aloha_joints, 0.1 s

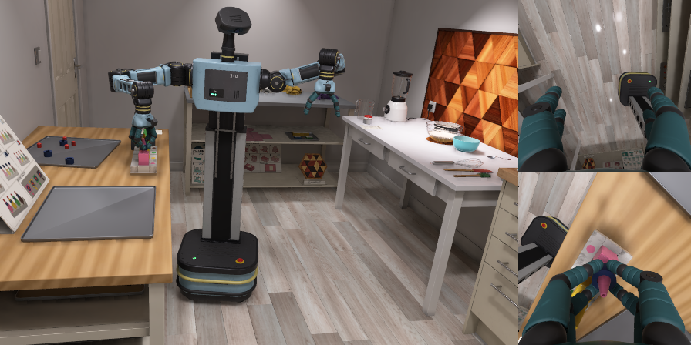R joints 80 58 -79 97 85 -94 82, 491 -290 958, -2 -1 -100, 72 -69 -1, 3, tips 19 -9 129, 19 10 129, -19 13 130, -19 -14 130. L joints 1 108 15 105 112 -100 110, 388 420 1123, 0 0 -100, 0 -100 0, 112, tips 19 66 131, 19 -66 131, -19 -66 131, -19 66 131. Torso joints 702. Base. Camera 2204 143 1482, -94 2 -33, 0 100 7
[0.010, 1.891, 0.265, 1.837, 1.958, -1.738, 1.912, 1.00, 0.019, 0.066, 0.131, 0.019, -0.066, 0.131, -0.019, -0.066, 0.131, -0.019, 0.066, 0.131, 1.389, 1.012, -1.372, 1.686, 1.488, -1.645, 1.426, 0.03, 0.019, -0.009, 0.129, 0.019, 0.010, 0.129, -0.019, 0.013, 0.130, -0.019, -0.014, 0.130, 0.702, 0.000, 0.000, 0.000]

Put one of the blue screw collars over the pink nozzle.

[0.009, 1.892, 0.266, 1.837, 1.958, -1.737, 1.912, 1.00, 0.019, 0.066, 0.131, 0.019, -0.066, 0.131, -0.019, -0.066, 0.131, -0.019, 0.066, 0.131, 1.387, 1.021, -1.378, 1.688, 1.499, -1.629, 2.057, 0.00, 0.018, -0.004, 0.127, 0.019, -0.001, 0.125, -0.019, 0.001, 0.125, -0.019, -0.001, 0.125, 0.702, 0.000, 0.000, 0.000]
